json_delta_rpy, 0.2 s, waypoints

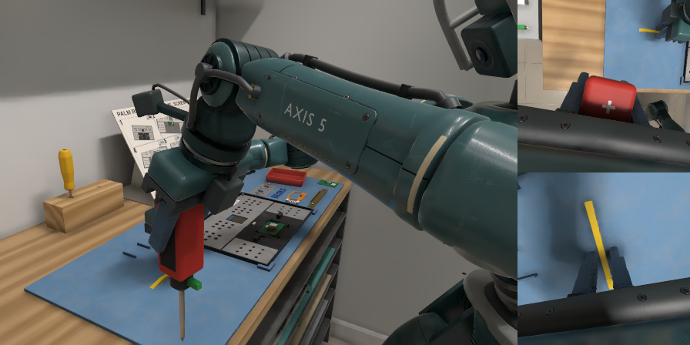R 597 -30 20, 0 1 -100, -91 42 0, 19. L 514 215 242, 38 -22 -90, -51 -86 0, 42. Base. Camera 392 595 458, 6 -94 -33, -100 -8 5

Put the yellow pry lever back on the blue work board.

{"right": {"position": {"x": -0.1, "y": -0.9, "z": 3.5}, "rotation": {"roll": 0.1, "pitch": 0.0, "yaw": -0.1}}, "left": {"position": {"x": 0.0, "y": -0.1, "z": 0.8}, "grip": 0.29}, "base": {"forward": 0.0, "left": -0.1, "turn_left": 0.0}}
